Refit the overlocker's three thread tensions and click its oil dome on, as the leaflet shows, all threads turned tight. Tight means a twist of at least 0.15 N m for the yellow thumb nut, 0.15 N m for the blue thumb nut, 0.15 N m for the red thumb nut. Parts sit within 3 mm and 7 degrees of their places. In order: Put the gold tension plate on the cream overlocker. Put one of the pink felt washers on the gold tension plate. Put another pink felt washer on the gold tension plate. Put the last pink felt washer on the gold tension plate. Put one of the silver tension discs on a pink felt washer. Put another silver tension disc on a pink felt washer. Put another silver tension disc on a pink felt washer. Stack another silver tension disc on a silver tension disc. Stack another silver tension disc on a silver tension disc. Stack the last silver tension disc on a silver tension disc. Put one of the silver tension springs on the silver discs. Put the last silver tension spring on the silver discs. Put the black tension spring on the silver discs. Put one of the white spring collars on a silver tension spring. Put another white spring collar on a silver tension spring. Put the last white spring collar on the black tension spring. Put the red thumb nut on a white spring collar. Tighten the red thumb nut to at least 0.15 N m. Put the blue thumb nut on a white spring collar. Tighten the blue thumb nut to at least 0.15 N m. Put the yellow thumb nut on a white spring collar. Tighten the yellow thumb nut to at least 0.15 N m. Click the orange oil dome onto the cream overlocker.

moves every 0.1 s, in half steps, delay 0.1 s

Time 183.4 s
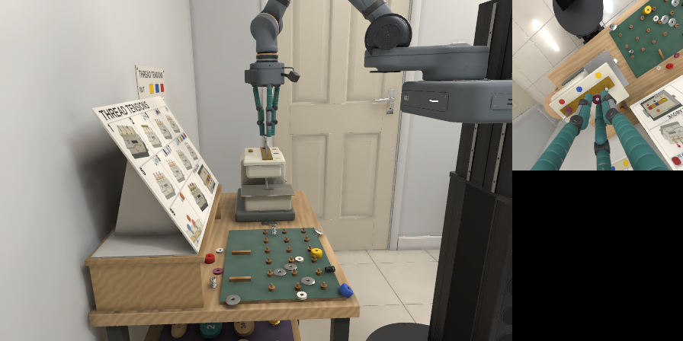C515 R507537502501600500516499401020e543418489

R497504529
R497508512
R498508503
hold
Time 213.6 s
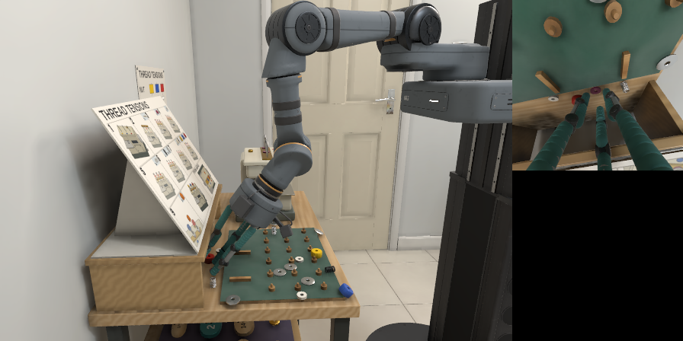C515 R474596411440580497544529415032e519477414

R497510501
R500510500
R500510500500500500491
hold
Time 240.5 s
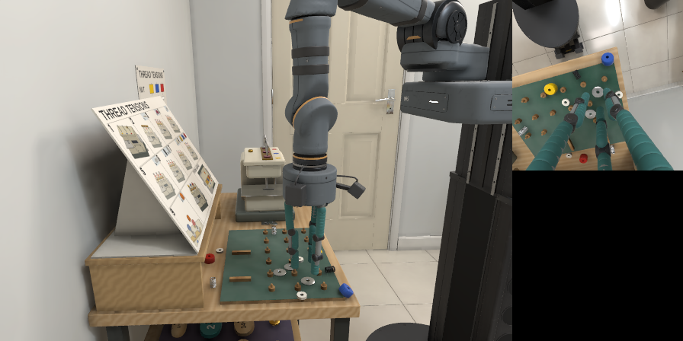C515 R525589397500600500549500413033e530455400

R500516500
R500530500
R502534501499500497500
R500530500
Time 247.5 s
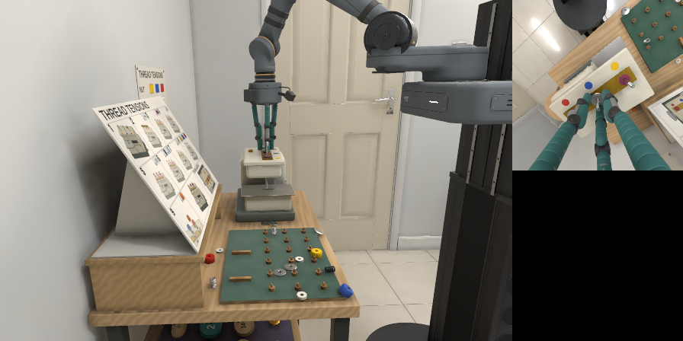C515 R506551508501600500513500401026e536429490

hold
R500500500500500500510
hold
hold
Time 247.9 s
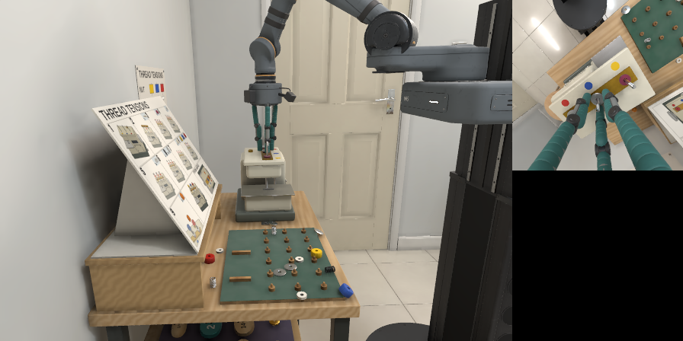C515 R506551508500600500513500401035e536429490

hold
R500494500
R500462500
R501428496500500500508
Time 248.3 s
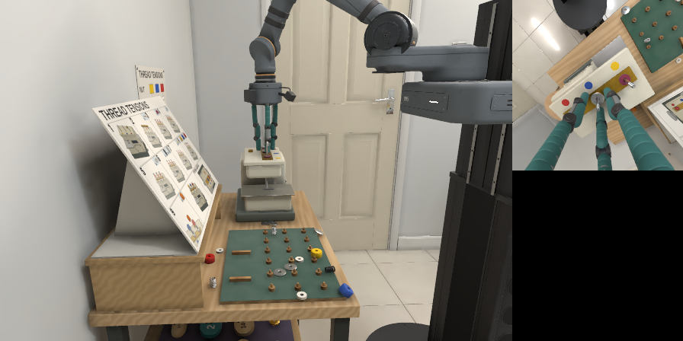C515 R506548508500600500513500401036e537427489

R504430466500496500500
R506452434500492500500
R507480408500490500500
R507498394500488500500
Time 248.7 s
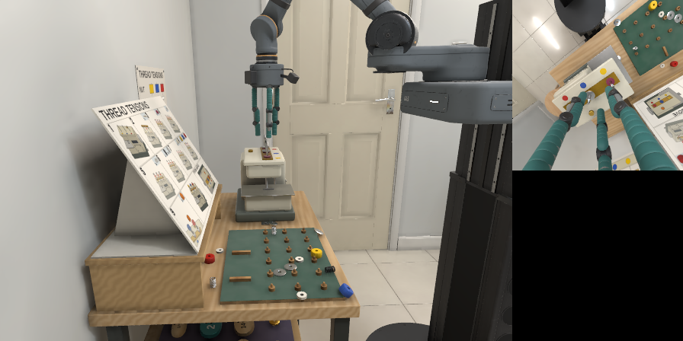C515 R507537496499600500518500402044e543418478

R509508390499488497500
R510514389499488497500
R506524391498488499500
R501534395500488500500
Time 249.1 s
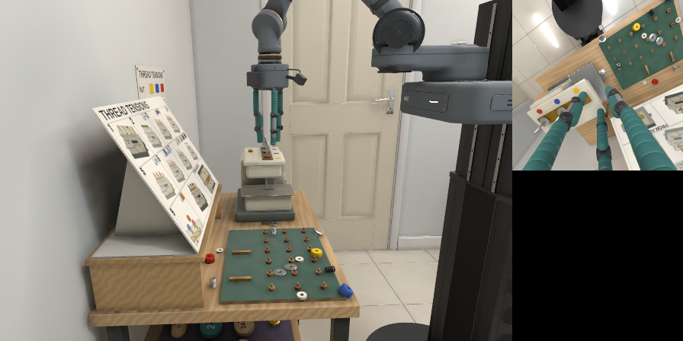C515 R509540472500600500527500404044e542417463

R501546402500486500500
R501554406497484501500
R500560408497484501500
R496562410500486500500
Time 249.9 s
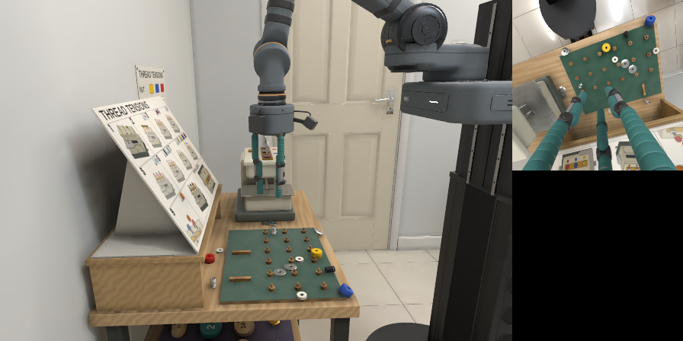C515 R508566432501600501546500411044e527435434

R497564408499486502500
R498562410499486502500
R497558416499486502500
R496552427499486502500
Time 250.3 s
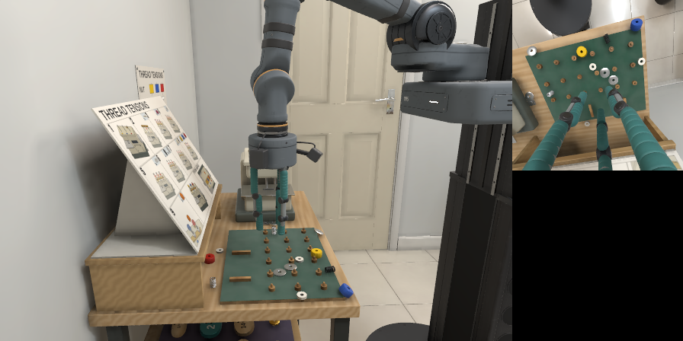C515 R508579412500600501555501416044e524448418

R498542450
R499534473
R500524490
R499516497
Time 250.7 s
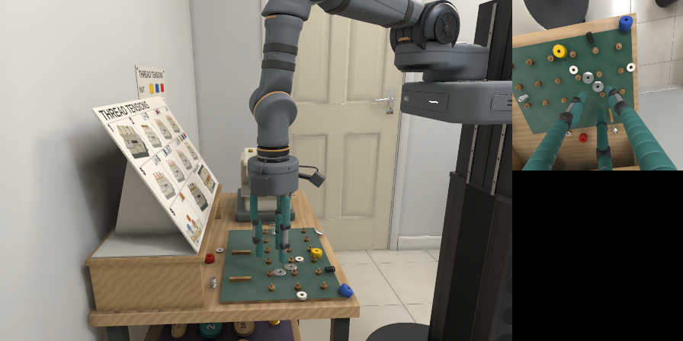C515 R508587405500600501558501418044e524456411

R498508499
hold
R500500500
hold
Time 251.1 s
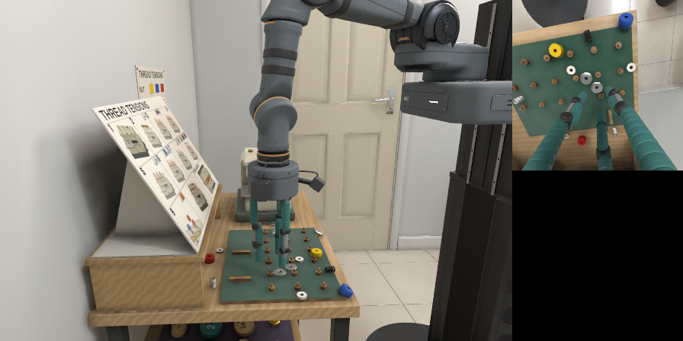C515 R508588405500600500558501418044e523457411

hold
hold
R500516500498500499500
R502530501
R502534501
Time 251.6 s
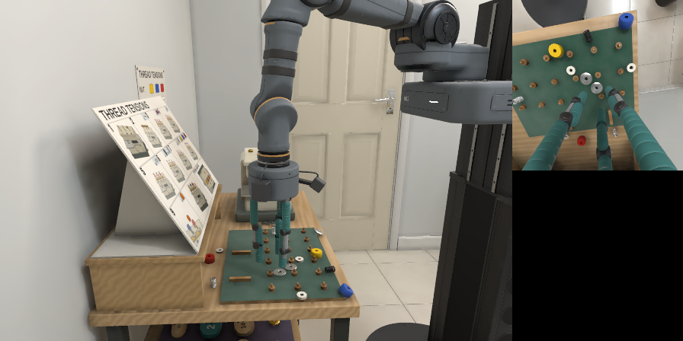C515 R508591405500600500558500418044e522460412

R501530498
R498522499500500500500
R500516500
R500508500
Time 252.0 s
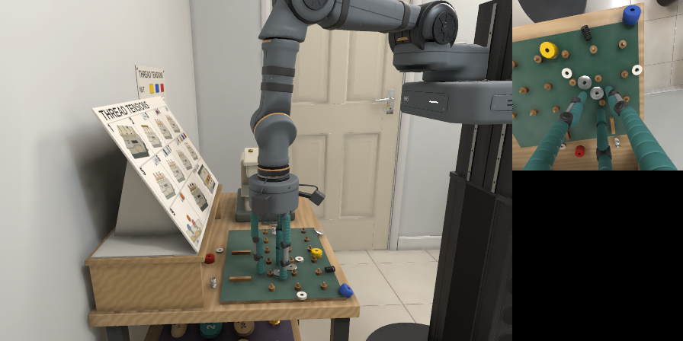C515 R508596405501600500558500418044e521465411

hold
R502504501500500500481
hold
hold
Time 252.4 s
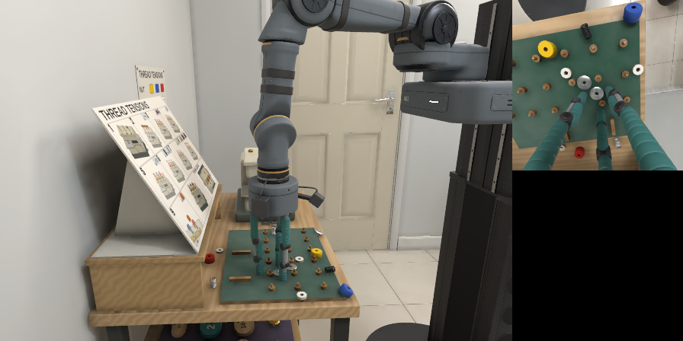C515 R508597405501600500558500418041e522465411

hold
hold
hold
R499504497498500499491
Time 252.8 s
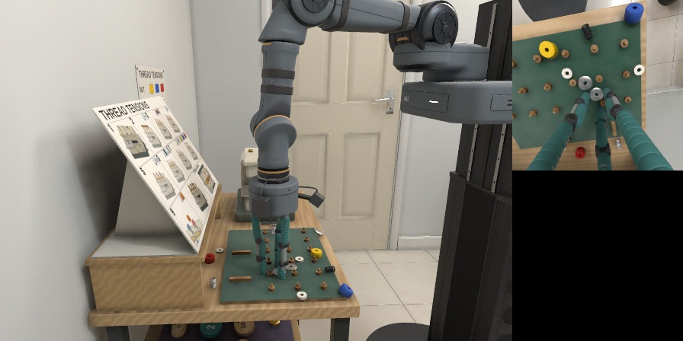C515 R508597405501600500558500418032e522465411

hold
hold
hold
hold
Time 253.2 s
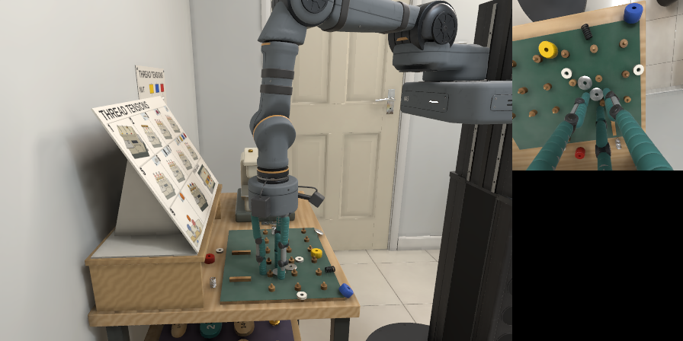C515 R508597405501600500558499418032e521465411

hold
R499488497
R500472500
R500446514
R499430533
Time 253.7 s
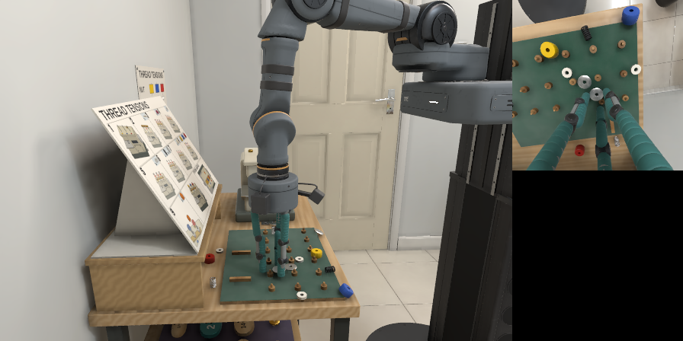C515 R508593405501600499558499418032e522459413

R498428557
R496436577
R497440587e508446571
R497440590
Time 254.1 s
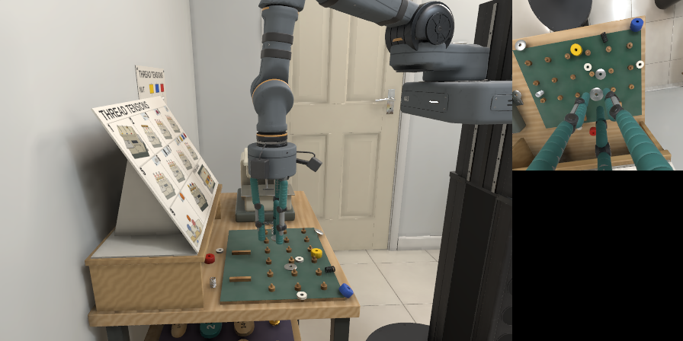C515 R507578418500600499558499418032e523445425

R498440588503500499500
R497442590
R496442589
R497440587
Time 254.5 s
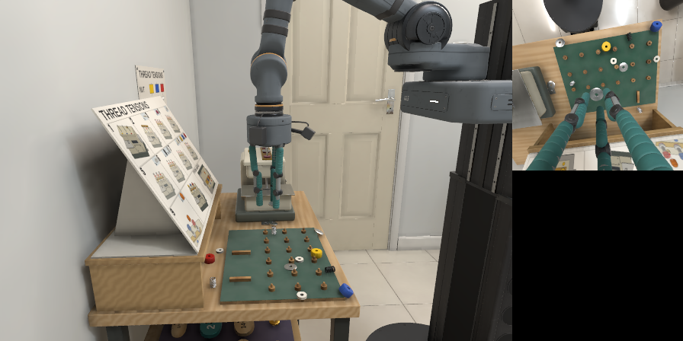C515 R506565437500600499558499418032e527433441

R497440587
R497440587
R497442587
R496442589
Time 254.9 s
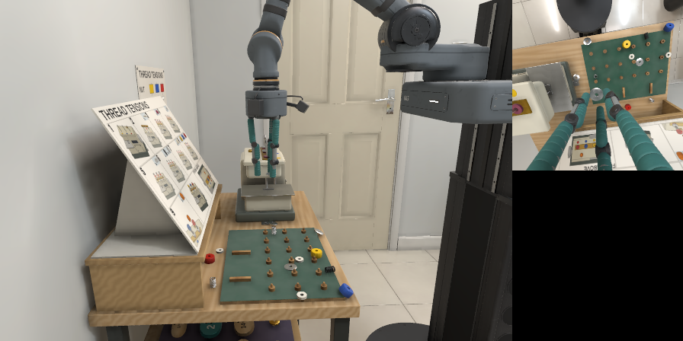C515 R505551456500600499558499418032e534424455

R496444589
R496448592
R494460595502500501500
R493472596
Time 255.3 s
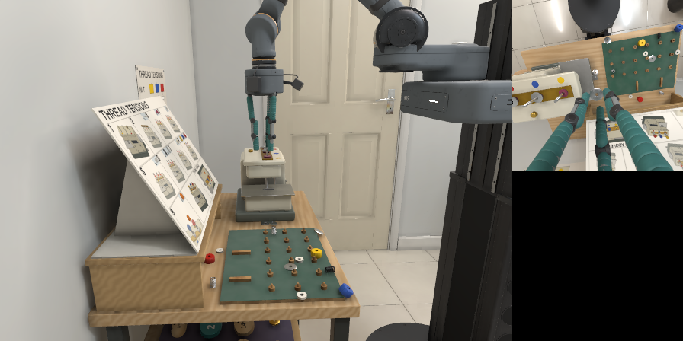C515 R505539475500600499558499418032e540418467

R496484582
R498494557
R497504529
R498508511
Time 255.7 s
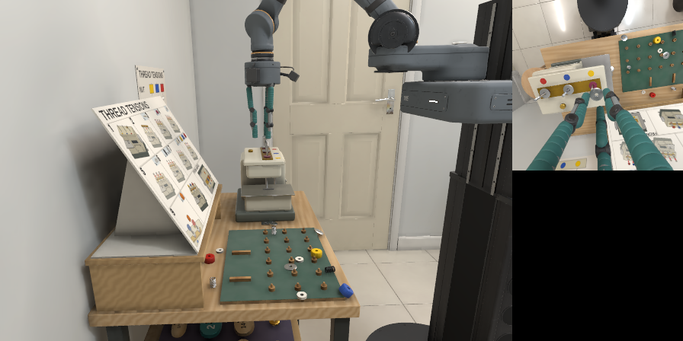C515 R504537491500600499558499418032e541419476

R501508503
hold
hold
R500500500
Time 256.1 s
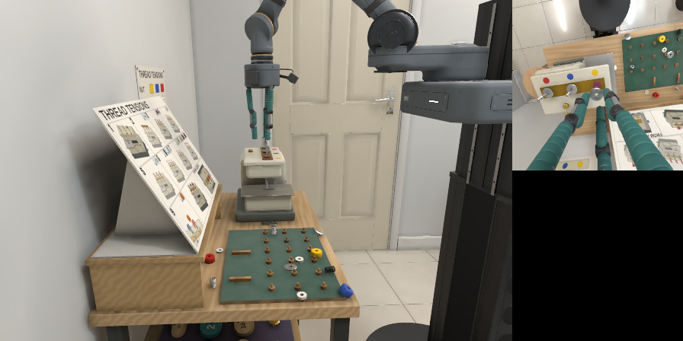C515 R504538491500600500558500418032e540419476

hold
hold
R501506498
R503510499500502500500
R504510501500514500500
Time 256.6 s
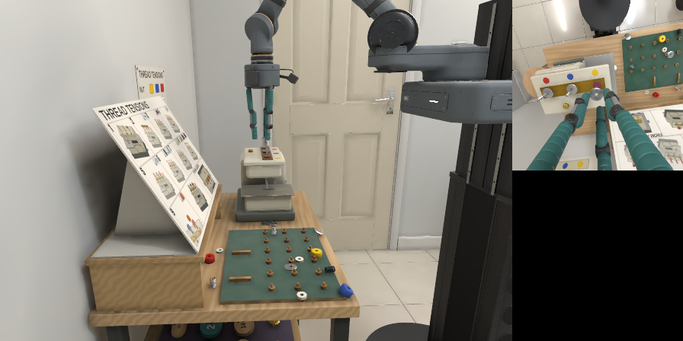C515 R504539491500600500558500418032e540420476

R501508503500526500500
R501508503500532500500
R501508503500534500500
R501508503500534500500
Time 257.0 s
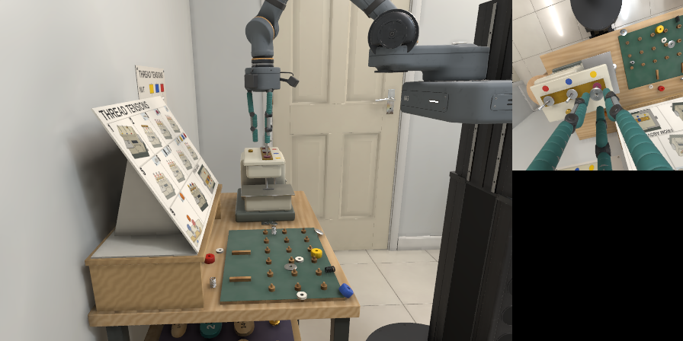C515 R504541492500600500541500409032e539421477

R501506503500532500500
R499504502500520500500
hold
R500500500
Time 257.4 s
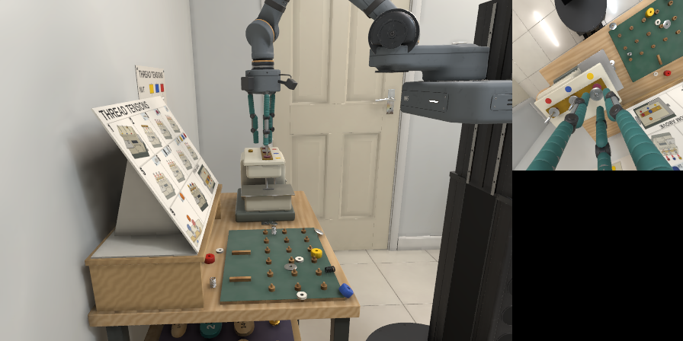C515 R504542492500600500523500403032e538422477

hold
R500504500
R500522500
R500542500
R500544500
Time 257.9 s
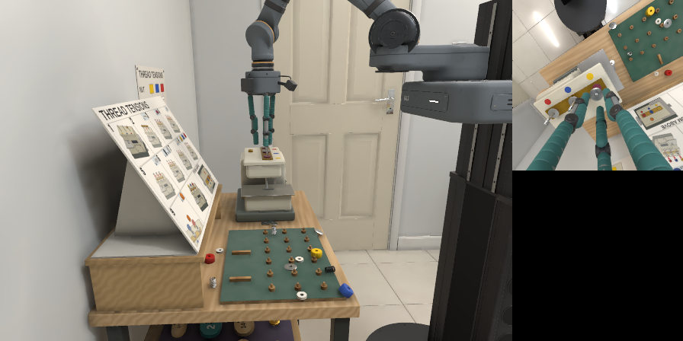C515 R504545492500600500523500403032e536424478

R500532500
R500516500
hold
hold
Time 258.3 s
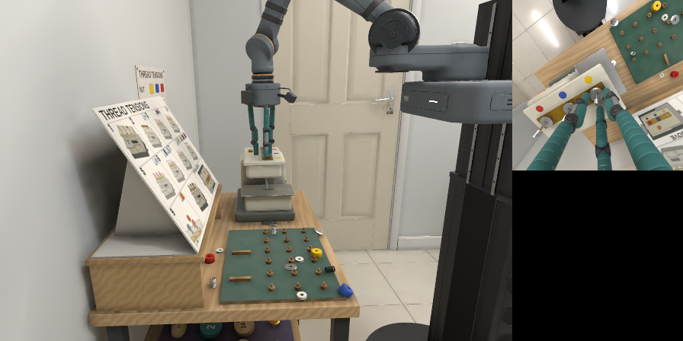C515 R504551492500600500523500403032e534427479

hold
R500500500500500500511
hold
hold
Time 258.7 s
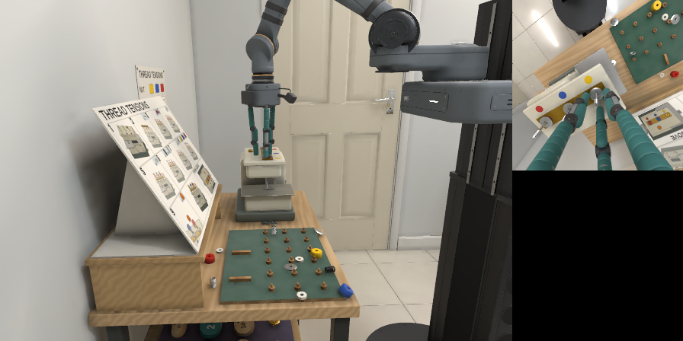C515 R504551492500600500523500403038e534427479

hold
R500494500
R500462500
R502432497500502500491
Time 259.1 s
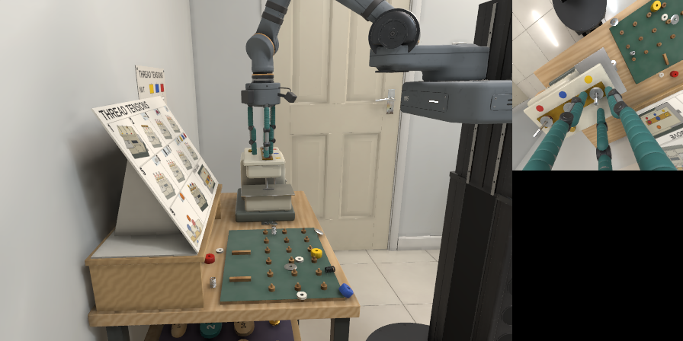C515 R504548492500600500523500403043e535425478

R509432472500506500500
R518454442500512500500
R521484415498516499500
R523508402499518497500
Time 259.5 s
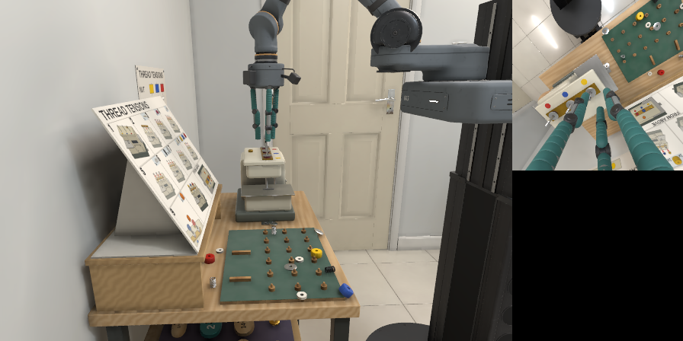C515 R507538481499600500515500401034e543417468

R523528402501518498500
R520540403500518500500
R515550406498524499500
R511558413498528499500
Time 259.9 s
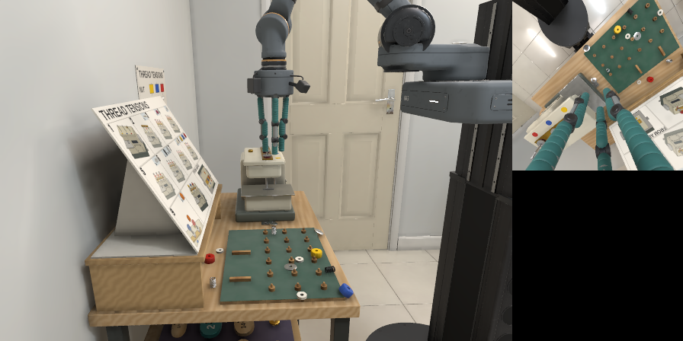C515 R511546461500600500500500400034e539420455

R510564417500528500500
R510564417499524502500
R509564415499522502500
R508562416500522500500
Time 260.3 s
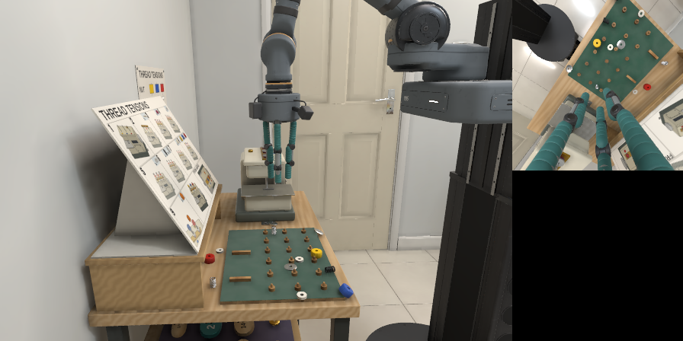C515 R514560442500600500481500402034e532430442

R508562416500522500500
R508562416499522502500
R508564416499522502500
R509562419499522502500
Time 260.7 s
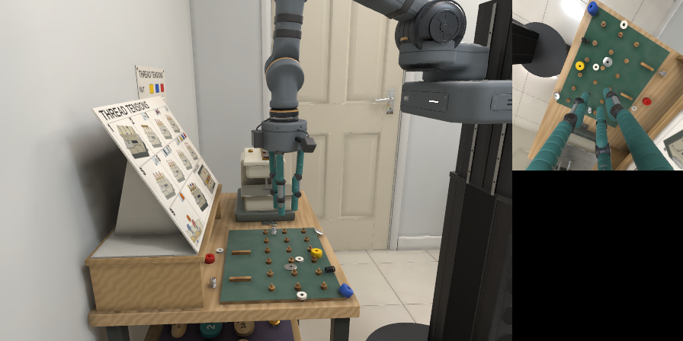C515 R516574424501600500465501406034e528442426

R508554428499520502500
R505544443499518502500
R504536462
R500530478
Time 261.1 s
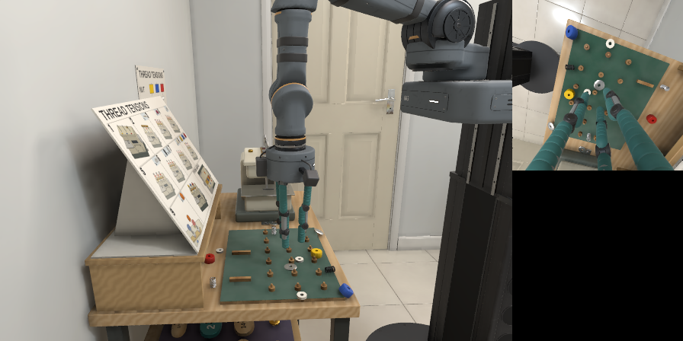C515 R517585412501600500454500411034e527452415

R498522489
R497514493
R498508499
R499502502500502500500
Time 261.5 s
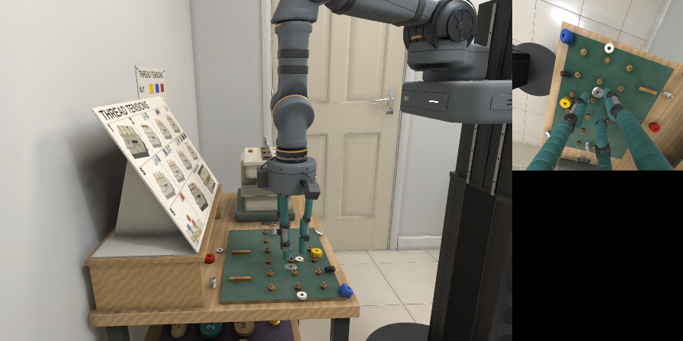C515 R517588410500600500454500411034e527456413

R499500502
Re517502500
Re518502498
Re517502500
Re517502500
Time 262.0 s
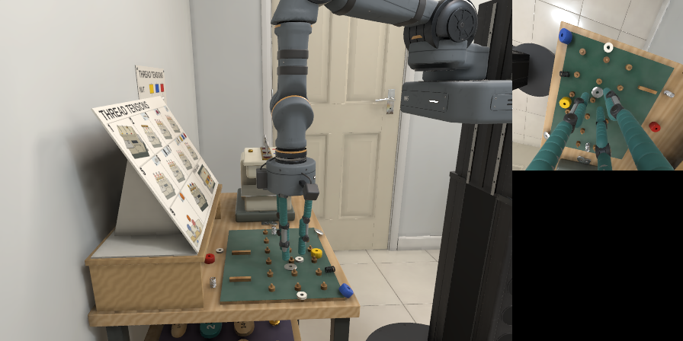C515 R517588410501600500453500412034e526456414

Re517502500
Re517502500
Re517502500
R500502500500500500506
R500516500500494500500
R498530499500490500500
R498534499500492500500
R497530501
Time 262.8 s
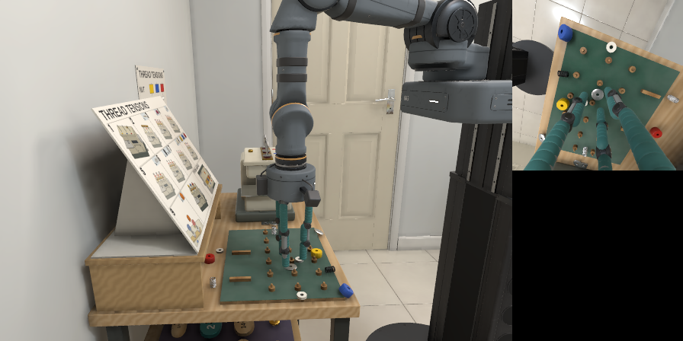C515 R517594410501600500458500409040e525461413

R499522502
R500516500
hold
hold
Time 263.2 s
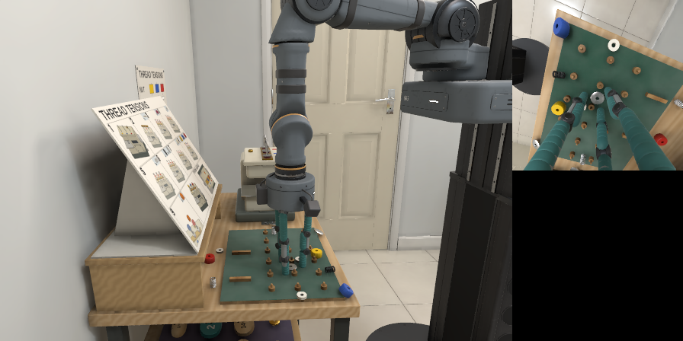C515 R517597411500600500458500409040e525464413

R498504499500500500479
hold
hold
hold
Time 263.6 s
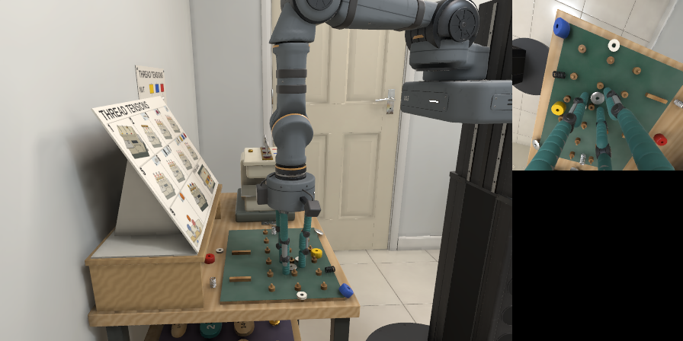C515 R517597410501600500458500409031e525464413

R500504500
hold
hold
hold
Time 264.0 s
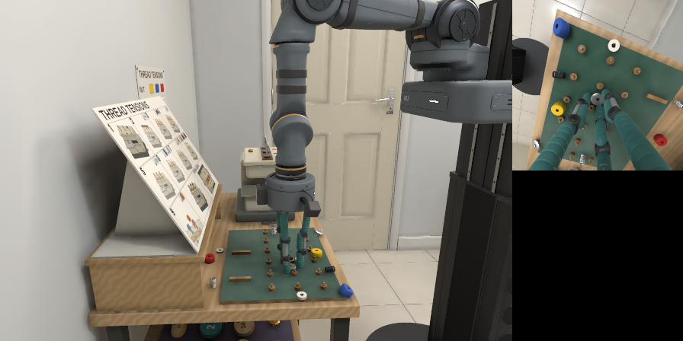C515 R517597410501600500458500409026e525464413

R500504500500500500490
hold
hold
hold
